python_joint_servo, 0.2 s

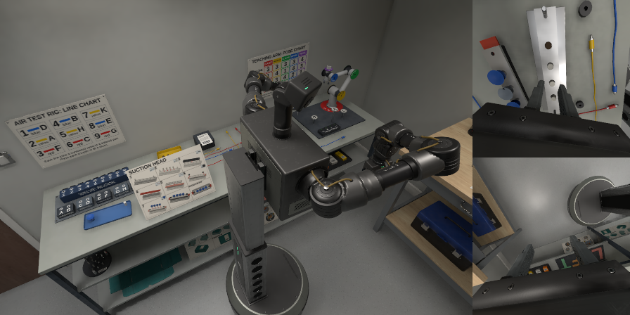R joints 104 14 -111 104 -70 9 -85, 492 -106 257, 0 0 -100, -100 10 0, 71. L joints 80 69 -106 83 -64 -1 80, 441 576 114, 1 0 -100, -43 -90 0, 28. Torso joints 891. Base. Camera -367 -652 1248, 24 68 -69, 92 -39 -7
right.servo_j([1.814, 0.246, -1.936, 1.821, -1.217, 0.156, -1.486])
right.gripper.move(0.071)
left.servo_j([1.403, 1.198, -1.858, 1.457, -1.119, -0.015, 1.388])
left.gripper.move(0.028)
torso.move(0.891)
base.move(0.000, 0.000, 0.000)

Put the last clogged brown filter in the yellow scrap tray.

right.servo_j([1.813, 0.245, -1.937, 1.818, -1.216, 0.156, -1.488])
left.servo_j([1.404, 1.054, -1.853, 1.244, -1.142, 0.056, 1.337])
